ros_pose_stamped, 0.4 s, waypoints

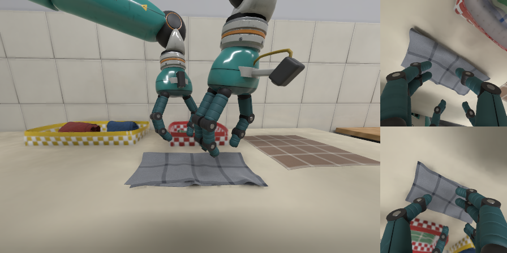R 403 -76 858, 11 8 -99, -49 87 1, 45, tips 0 -31 146, 12 30 147, -12 30 147. L 490 8 855, -12 -7 -99, 46 -89 0, 44, tips 0 31 146, 12 -30 147, -12 -30 147. Base. Head -3 12. Camera 185 -5 934, 98 -5 -21, -5 -100 0
right_pose: {position: {x: 0.4029, y: -0.0760, z: 0.8577}, orientation: {x: -0.251, y: 0.966, z: 0.024, w: 0.065}}
right_gripper: {position: 0.0446}
right_thumb: {thumb_x: 0.0000, thumb_y: -0.0315, thumb_z: 0.1459}
right_index: {index_x: 0.0115, index_y: 0.0303, index_z: 0.1466}
right_middle: {middle_x: -0.0115, middle_y: 0.0301, middle_z: 0.1470}
left_pose: {position: {x: 0.4904, y: 0.0085, z: 0.8548}, orientation: {x: 0.969, y: 0.235, z: -0.068, w: 0.018}}
left_gripper: {position: 0.0444}
left_thumb: {thumb_x: 0.0000, thumb_y: 0.0313, thumb_z: 0.1456}
left_index: {index_x: 0.0115, index_y: -0.0303, index_z: 0.1465}
left_middle: {middle_x: -0.0115, middle_y: -0.0302, middle_z: 0.1468}
base: {forward: 0.0000, left: 0.0000, turn_left: 0.000}
head: {pan: -0.051, tilt: 0.210}

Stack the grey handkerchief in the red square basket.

right_pose: {position: {x: 0.4128, y: -0.0436, z: 0.8425}, orientation: {x: -0.083, y: 0.994, z: 0.008, w: 0.070}}
right_gripper: {position: 0.0500}
right_thumb: {thumb_x: 0.0000, thumb_y: -0.0339, thumb_z: 0.1459}
right_index: {index_x: 0.0115, index_y: 0.0332, index_z: 0.1466}
right_middle: {middle_x: -0.0115, middle_y: 0.0335, middle_z: 0.1470}
left_pose: {position: {x: 0.5029, y: -0.0182, z: 0.8397}, orientation: {x: 0.995, y: 0.074, z: -0.065, w: 0.008}}
left_gripper: {position: 0.0500}
left_thumb: {thumb_x: 0.0000, thumb_y: 0.0344, thumb_z: 0.1455}
left_index: {index_x: 0.0115, index_y: -0.0332, index_z: 0.1465}
left_middle: {middle_x: -0.0115, middle_y: -0.0331, middle_z: 0.1468}
base: {forward: 0.0001, left: 0.0001, turn_left: 0.000}
